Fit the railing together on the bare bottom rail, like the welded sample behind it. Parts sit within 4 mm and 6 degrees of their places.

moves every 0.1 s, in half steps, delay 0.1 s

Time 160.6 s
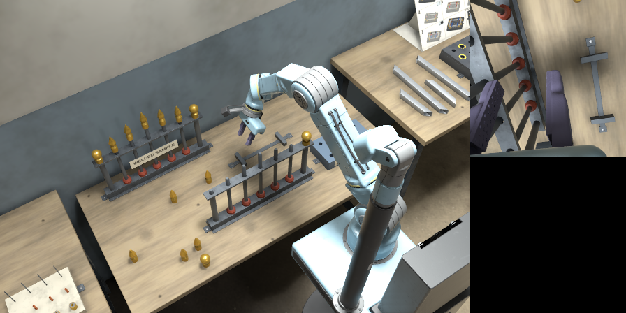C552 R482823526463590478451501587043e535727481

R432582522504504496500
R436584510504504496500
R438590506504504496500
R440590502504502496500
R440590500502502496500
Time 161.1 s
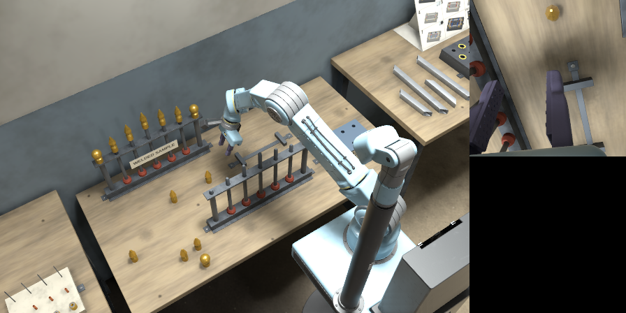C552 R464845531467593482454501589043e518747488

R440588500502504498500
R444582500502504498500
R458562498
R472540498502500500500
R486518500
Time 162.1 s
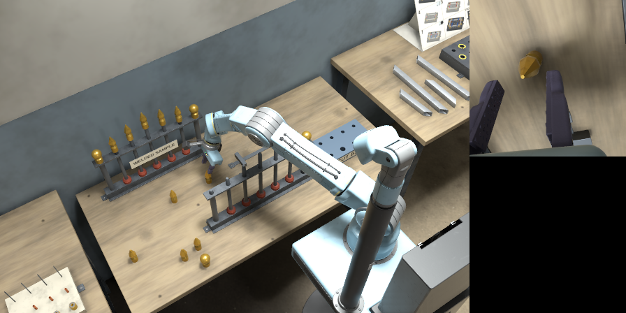C552 R447870531469594485456500590043e505771489

R500558490
R498556490
R500548490
R500538492
R500524494
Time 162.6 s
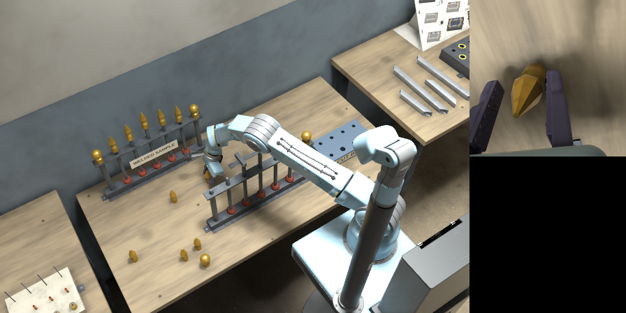C552 R447884528469594485456500590043e503780491

R500516496
R500508498
hold
hold
R500498500500500500460
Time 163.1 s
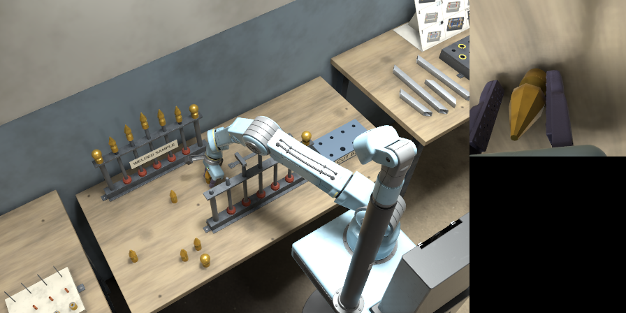C552 R447888528469594485456500590043e502783491

R500498500500500500460
R500500500500500500460
hold
hold
hold
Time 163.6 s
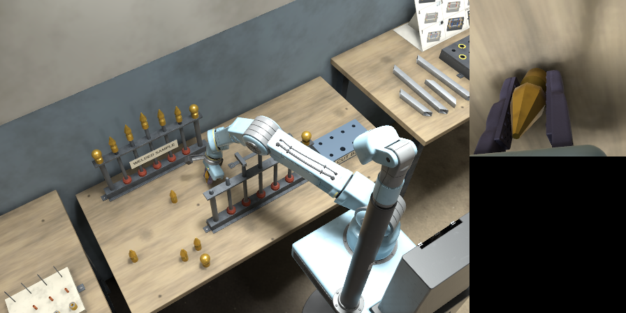C552 R447887528469594485456500590025e502783491

R502498500
R506482500
R516462500
R536442500
R556430502
R568422502500502498500
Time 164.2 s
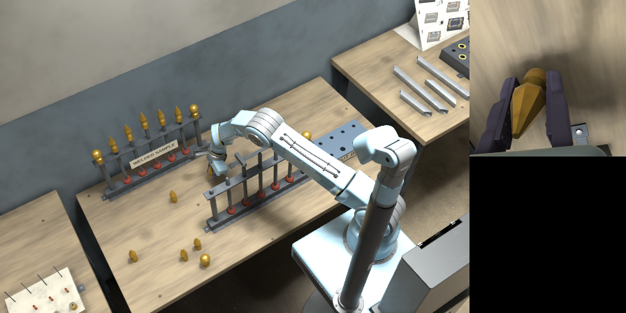C552 R453878528469594485456500590025e505774491

R572420500
R574420500
R574420502498502500500
R576420502
R576422502
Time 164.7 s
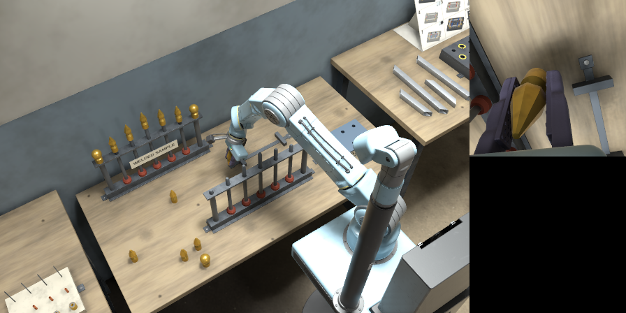C552 R473856528469594485457500590025e517750490

R576422500
R576422500500502500500
R578422502
R578424500498502498500
R580428500498502498500
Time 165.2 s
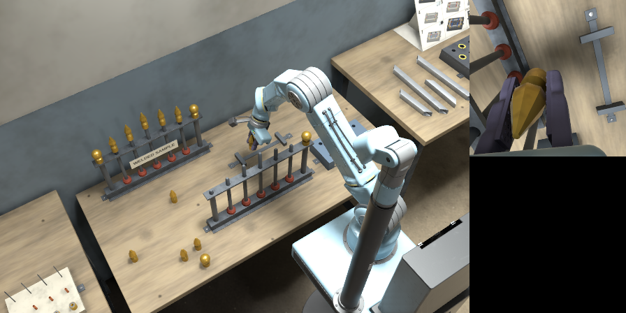C552 R494835528468594486458500591025e534730485

R582432496
R588444492500502500500
R588460486
R588482480
R584500474
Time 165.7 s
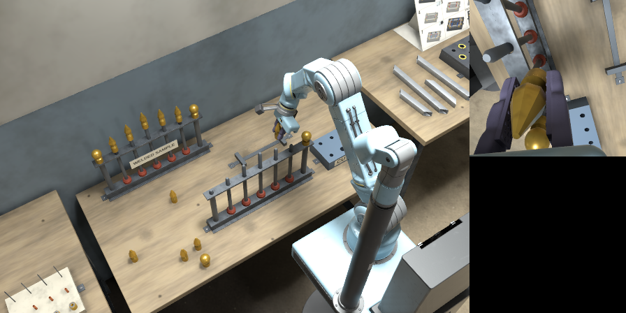C552 R517820526468594486460500592025e550716477

R566508476
R544506482
R522504492
hold
R500500500
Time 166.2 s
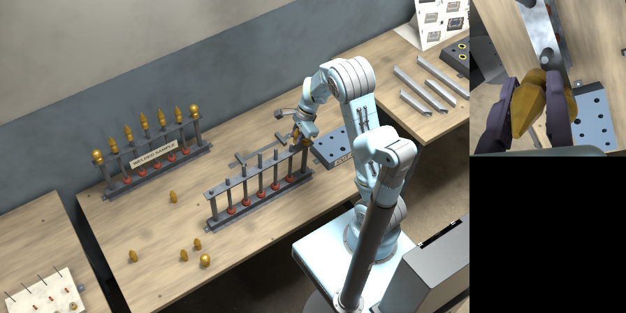C552 R530822521468594486460500592025e558713475

hold
R498500500
R486506502
R476512504
R480516504
R490516502
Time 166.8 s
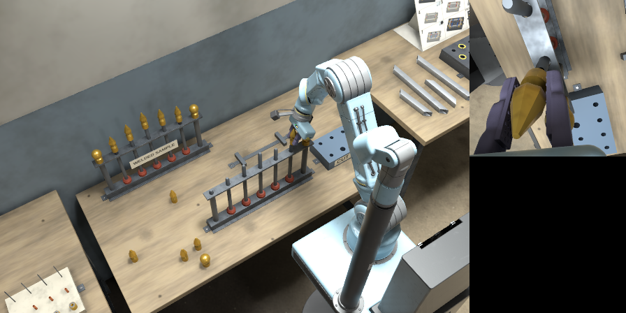C552 R526824521469594486460501592025e556714476

R496514500
R500512500
R500510500
R500508500
R500512500
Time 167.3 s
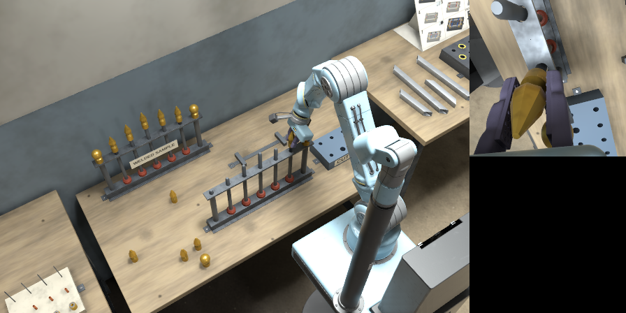C552 R526827522469594486460501592025e554716479

R500516500
R500516500
R500514500
R502508500
hold
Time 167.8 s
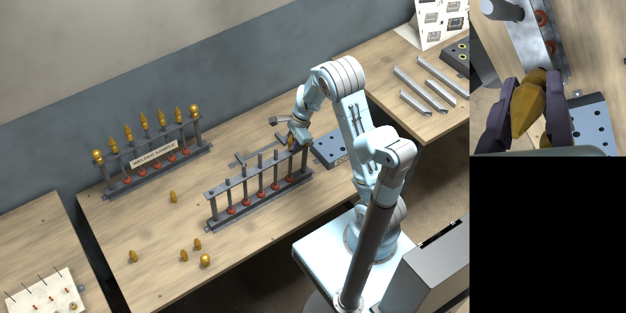C552 R526831522468594486460501592025e553717481

hold
hold
R500506500500500500513
hold
hold
R500500498
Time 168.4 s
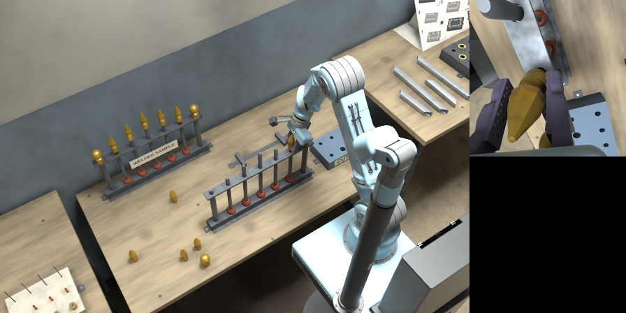C552 R526832522468594485460501592038e553718482

R500492502
R498480506
R500462510
R506442510
R508438506
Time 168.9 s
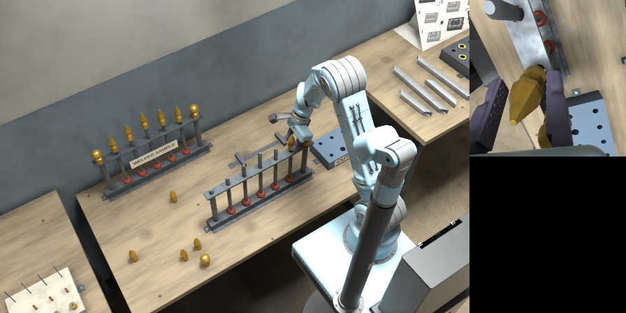C552 R526827523468594485460501592039e554716480

R506446504
R488466502500502500504
R462486500
R434502496500502500500
R410512494500504498500
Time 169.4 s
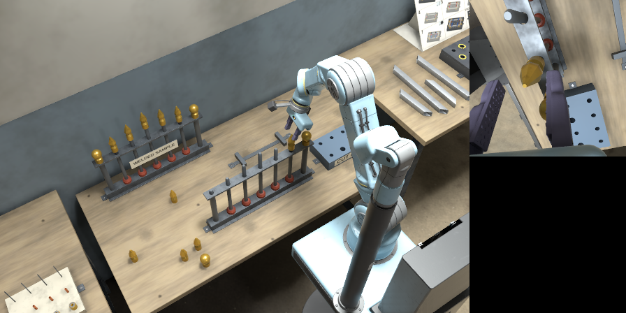C552 R523815524468594486461500592043e556712473

R398514492500506500500
R396516490500506500500
R396518490500506500500
R396520490502506500500
R396522492502508502500
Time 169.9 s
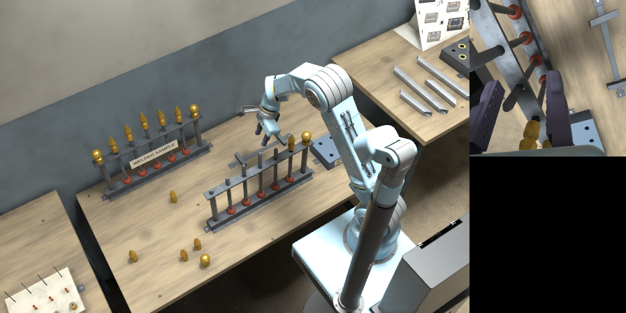C552 R496819521468594487465501594043e542718473

R400526492500508502500
R400534492500508500500
R402540490500508500500
R406548490500508502500
R414556492502510502500
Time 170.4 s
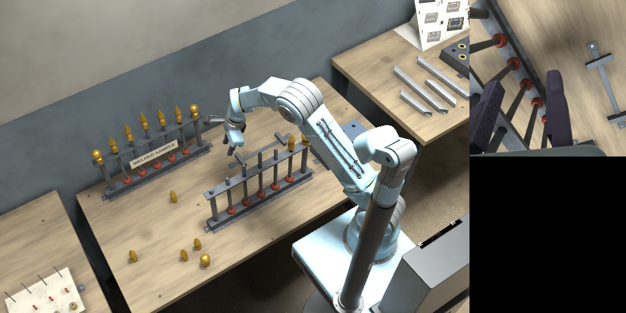C552 R468828519468594490472501596043e524729473

R418564490502510500500
R422570488500508500500
R424572490500506502500
R424574490500506502500
R424570488500508500500
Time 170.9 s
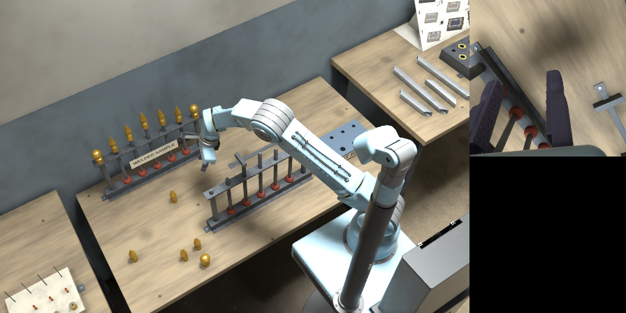C552 R445845516467594493480501598043e507748472

R422570486502508500500
R422568486
R424564488500504502500
R436554490500504502500
R454540492
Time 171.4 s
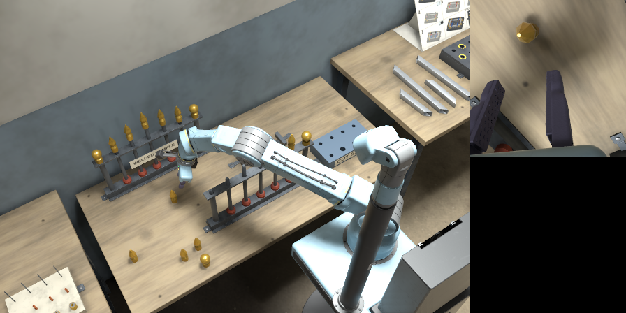C552 R424864511467594495486500599043e494772470

R476522496500502500500
R492508502
hold
hold
R500500500
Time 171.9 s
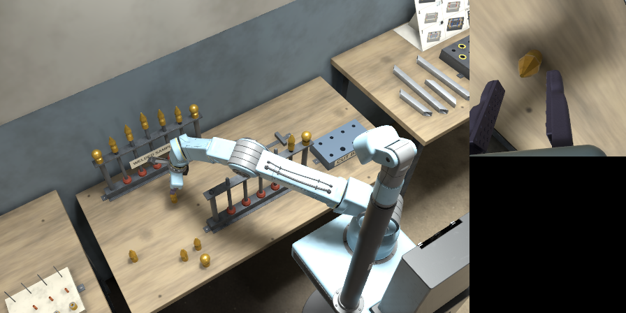C552 R417870510467594495487501599043e491782469

R498512498
R496532494
R494548492
R494556490
R496554492
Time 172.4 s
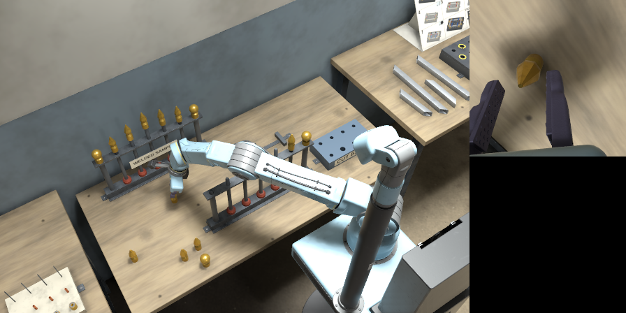C552 R417876509467594495487501599043e490786469

R496544492
R498530494
R498520494
R500512496
R500504498
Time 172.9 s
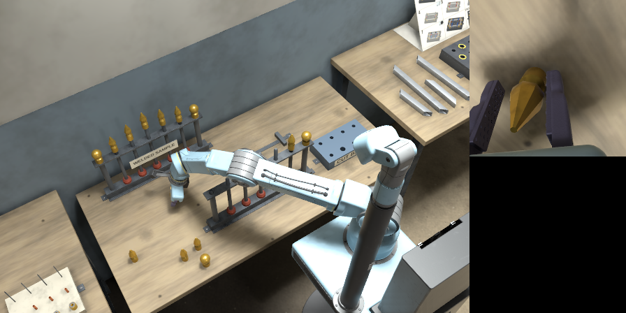C552 R416887507467594495487500599043e489795469

hold
R500500500500500500460
R500500500500500500460
R500500500500500500460
R500500500500500500467
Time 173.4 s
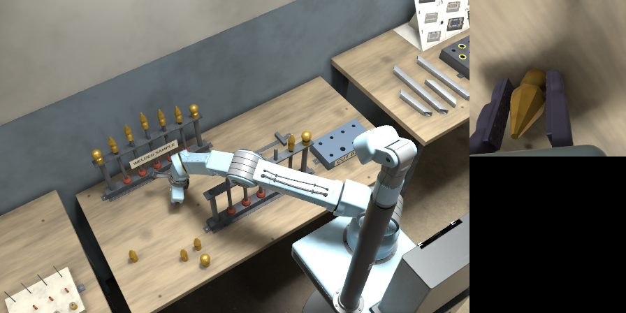C552 R416887507466594495487500599027e489795469

hold
hold
R502496500
R506482500
R514462498
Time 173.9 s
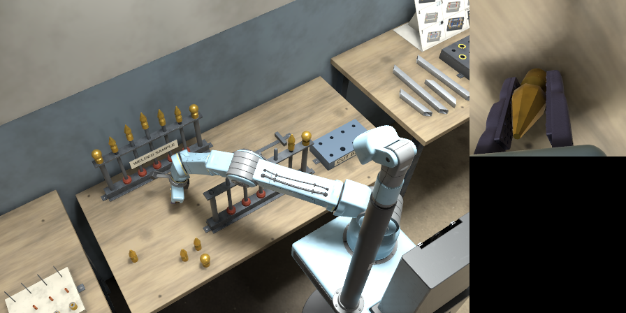C552 R416887507467594495487500599026e489795469

R532440494
R548426492
R558418490500498500500
R564418490
R564418488
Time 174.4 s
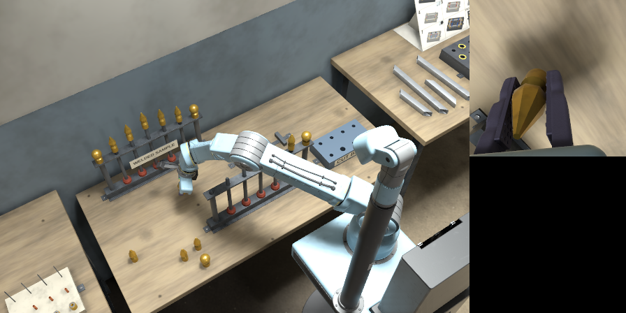C552 R427869505466594496486500599026e493772468

R564418488
R566418488
R566420486
R566420486
R566420486
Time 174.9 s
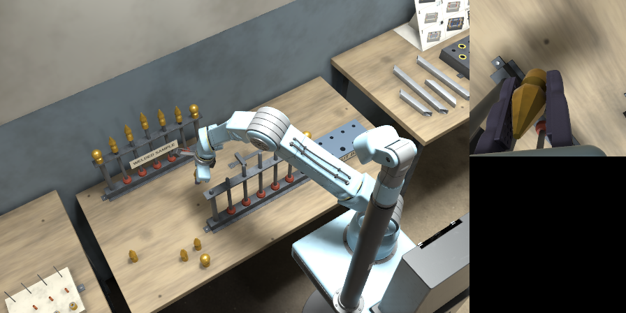C552 R445846502466594495486500599026e506745464

R568420486
R568420484
R570422484500498498500
R572428484
R576436486
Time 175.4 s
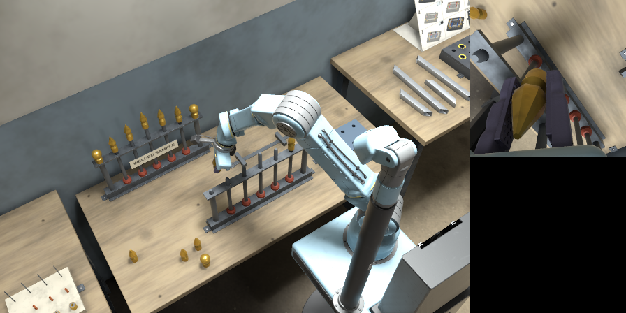C552 R464825497466594495485500599026e523724458

R578446488498500500500
R578470494
R572490498
R558500500
R542502500
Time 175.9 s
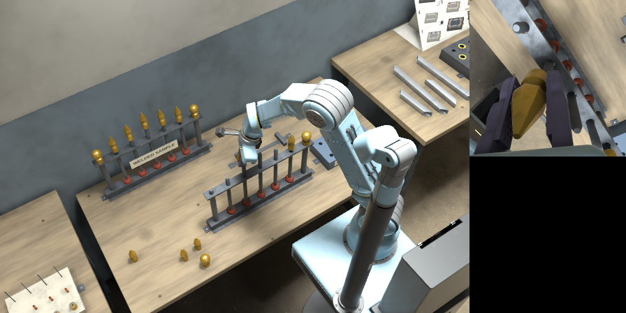C552 R485816495466594495485500599026e541712454

R522502500
hold
R500500500
hold
R498500502
R486506506
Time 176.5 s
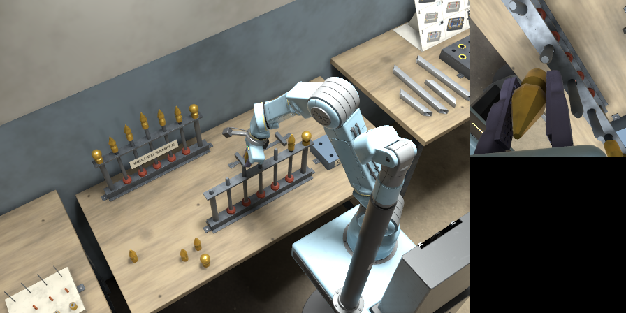C552 R489816495466594495485501599026e544711454

R476512510
R480514510
R492514506
R498512502
R500512500
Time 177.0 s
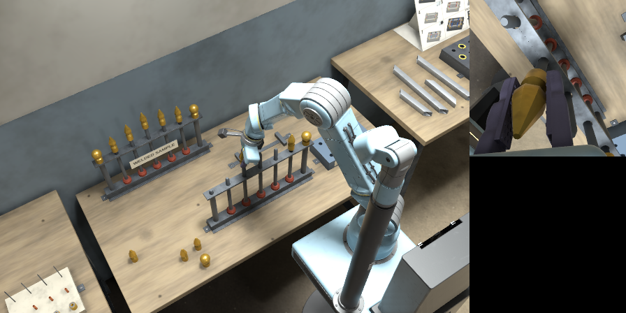C552 R485820497466594495485500599026e540713456

R500510498
R500510500
R500512500
R500516500
R500516500
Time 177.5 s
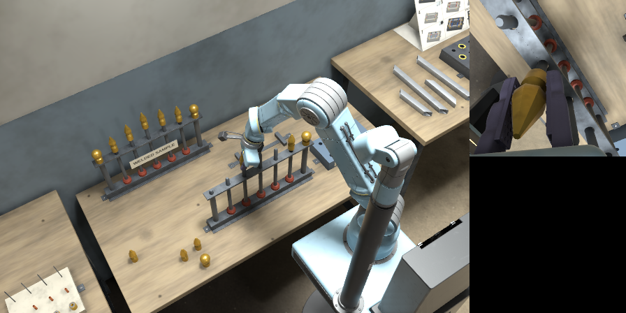C552 R485823497466594495485500599026e538715458

R500514500
R500508500
hold
hold
R500506500500500500513
hold
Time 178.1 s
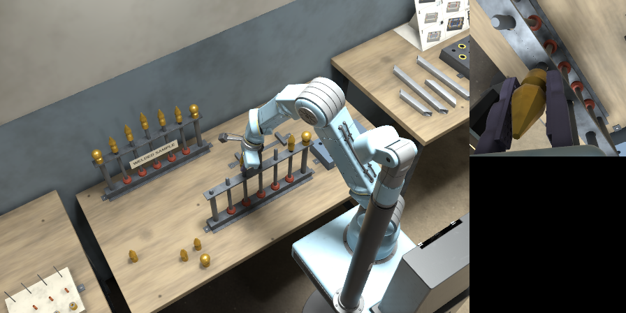C552 R485825497466594494485501599026e537715459

hold
hold
R500492502
R500480506
R504460508
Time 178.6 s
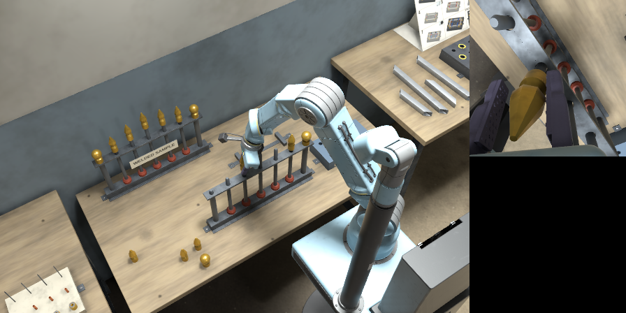C552 R485825497466594494486501599039e537716459

R508440508
R508436506
R506448502500498500500
R486470498500492500504
R460492494500482500500
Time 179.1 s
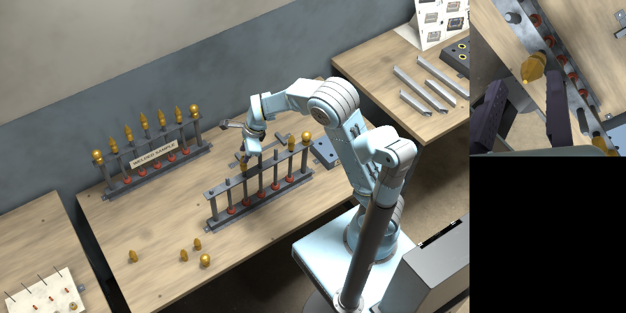C552 R486811499466594494484501599039e544711454

R434510488500470498500
R418520482500458500500
R414526472500448500500
R416532460500440500500
R424536446500436500500
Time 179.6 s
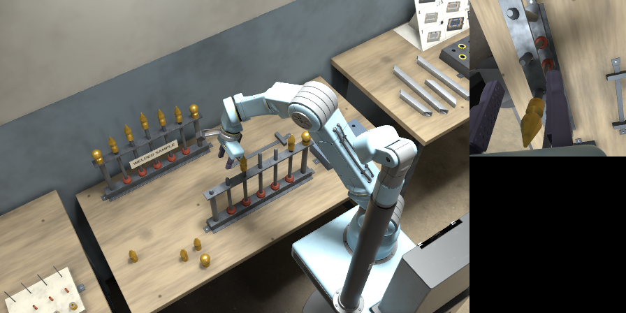C552 R466815493471594482448501586043e533718458

R436536440500434502500
R444536436500432502500
R452536436500434500500
R456536434500434500500
R458540436500432500500
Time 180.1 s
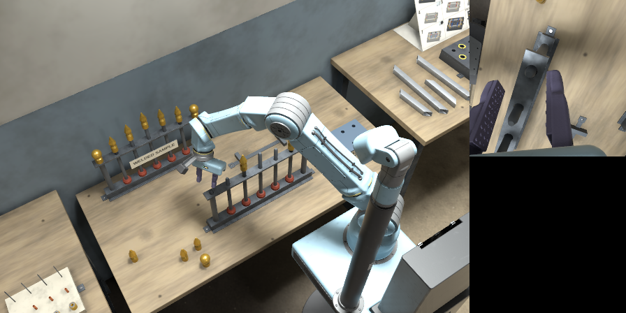C552 R450825476488594468408501538043e518730462

R462544440500434500500
R466550440500432500500
R470558442500432500500
R474566448500434500500
R480578452500434500500
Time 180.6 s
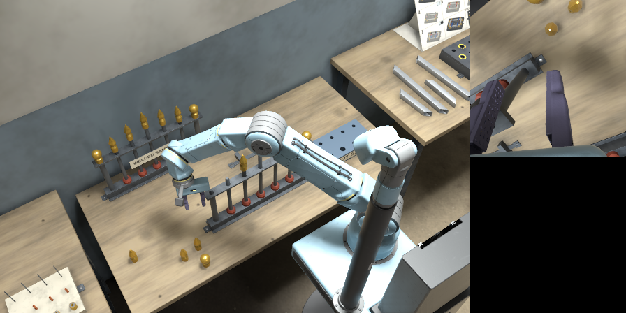C552 R441839460510594467403501474043e504745461

R488588460500436500500
R494596468500440500500
R498596474500448500500
R500582478500460500500
R500560484500474502500
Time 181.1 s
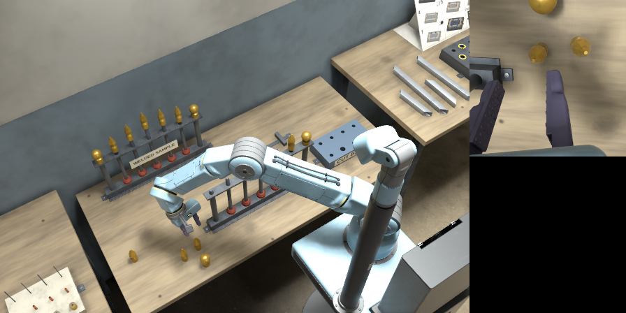C552 R439863450527593476432501427043e492766456

R500534492500486502500
R502512498
hold
R500500500
hold
R502512500
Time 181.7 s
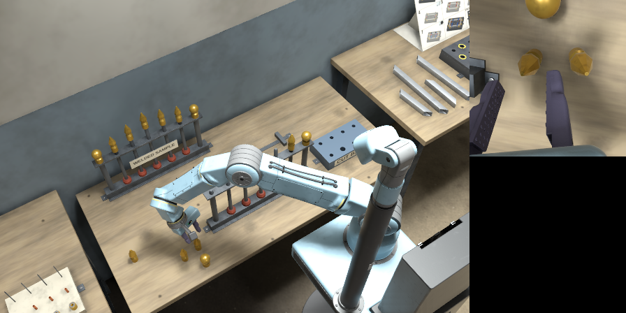C552 R439870449528594479439500421043e489772455

R506532502
R510550502
R512556502
R512552500
R508542502
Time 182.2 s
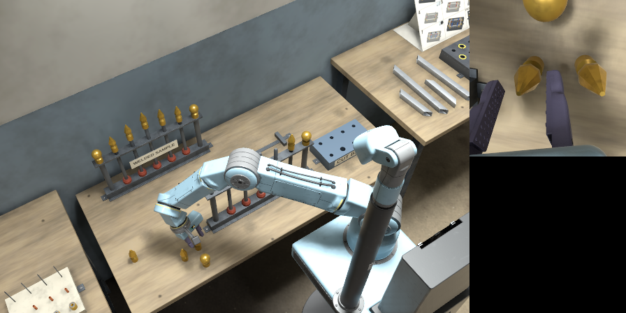C552 R441879449528594479439500421043e488778456

R506532502
R504520504
R502512502
hold
R500500500
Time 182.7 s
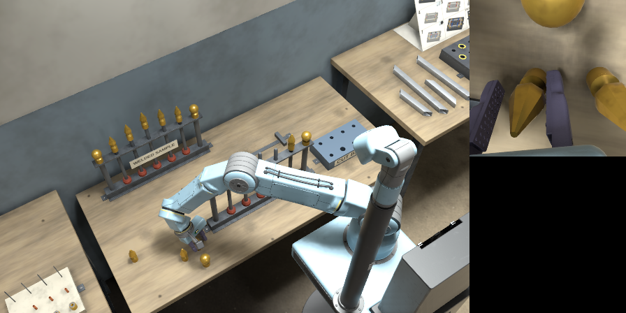C552 R442887450528594479439500421043e487783457

R500498500500500500460
R500500500500500500460
R500500500500500500460
hold
hold
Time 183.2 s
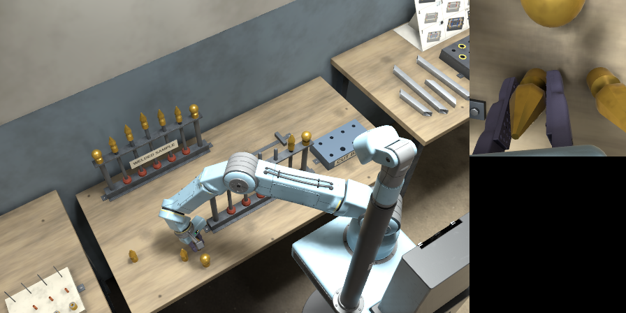C552 R442887450528594479439500421026e487783457

hold
R500496502
R498480508
R496460516
R490442534
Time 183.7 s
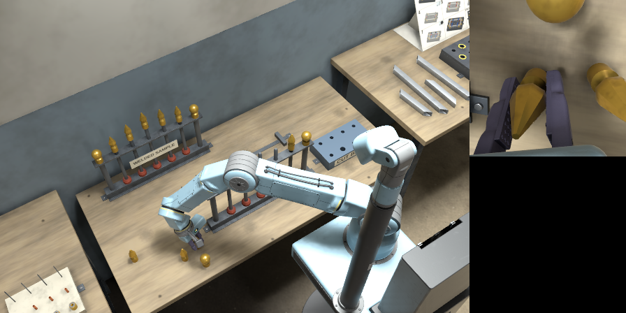C552 R442884451528594479439500421026e487782457

R486428552
R486420562500498500500
R488414562
R498414560500498498500
R508412560
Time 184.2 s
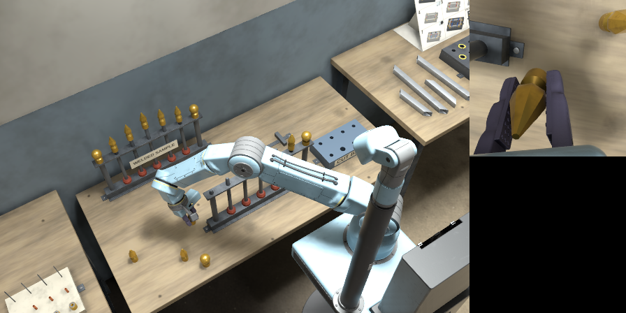C552 R439864465528594479440500420026e491772462

R520412556500498500500
R530412550500496500500
R540414546
R548416542500498500500
R560422536500498500500
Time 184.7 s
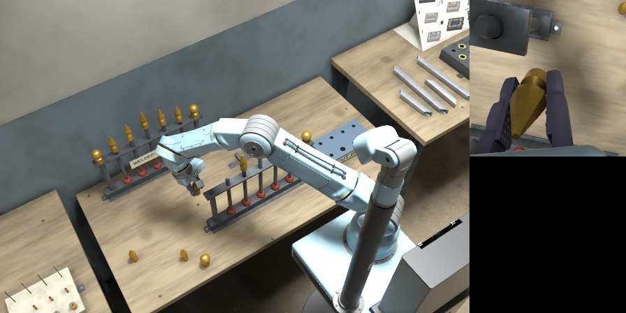C552 R446840480528594480441500419026e500756468

R568430530
R576444520500498498500
R580454512
R566468506500498500500
R546480504
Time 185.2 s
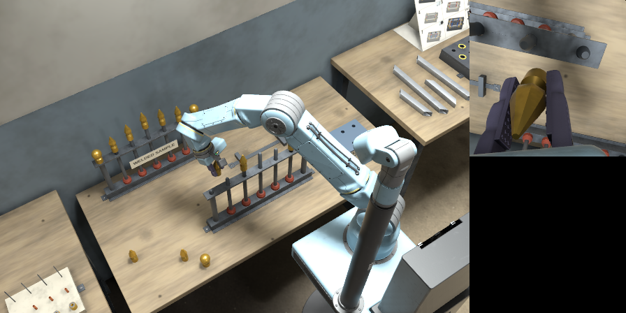C552 R466823486529594480443500418026e515736470

R522492502
hold
hold
hold
R504506486
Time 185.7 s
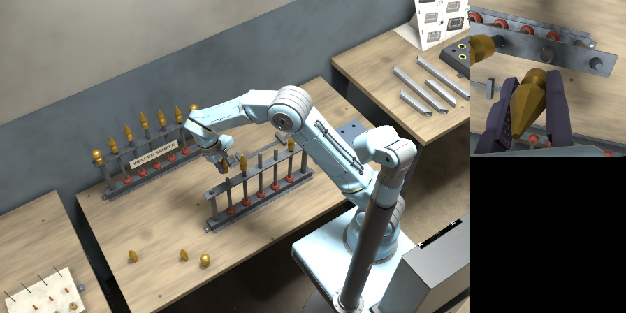C552 R470822486529594480443500418026e520731470

R508512474
R506514478
R504516490
R502514496
R500512498
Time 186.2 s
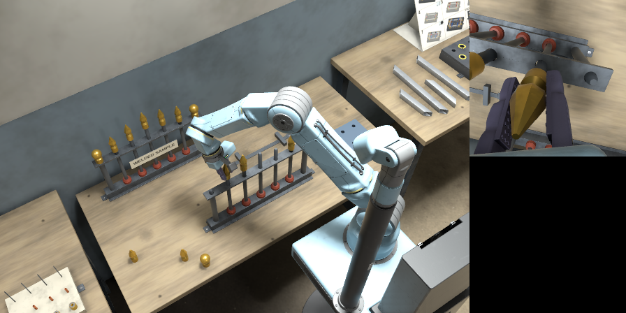C552 R472826482529594480443500418026e520731468

R500510500
R500510502
R500512500
R500516500
R500516500
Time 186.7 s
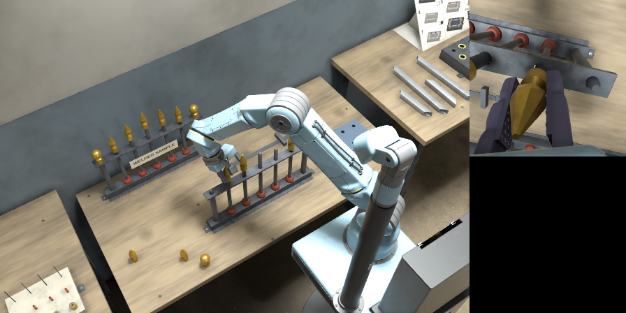C552 R472829482529594480443500418026e519732469

R500514500
R500508500
hold
hold
R500506500500500500513
hold
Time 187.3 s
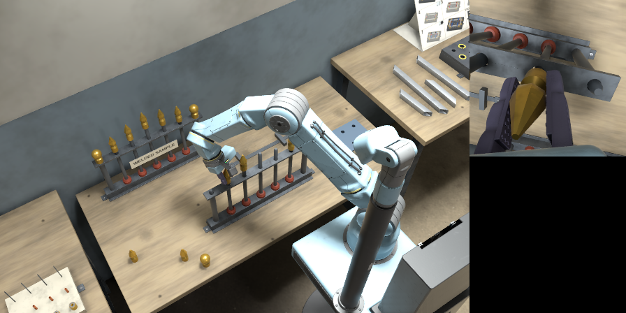C552 R472831482529594480443500418026e518733469

hold
hold
R498492498
R496482496
R492464496
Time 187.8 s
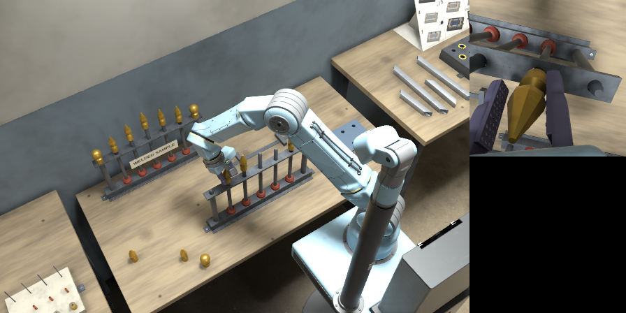C552 R471831482529594480443500418039e518734469

R490444500
R488432502
R486430502
R480442494500500500510
R476464478500498498500
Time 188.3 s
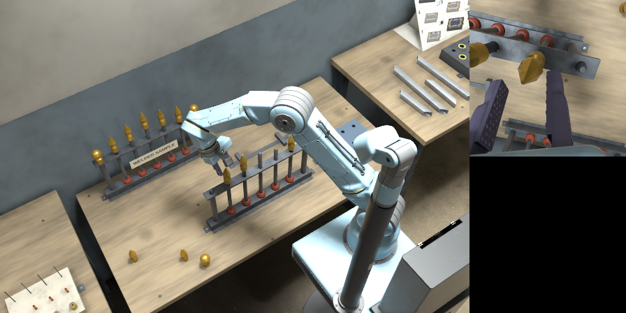C552 R469816482529594480443500418039e521729467

R466490458
R458514440
R456534428498498500500
R458548424
R462558428
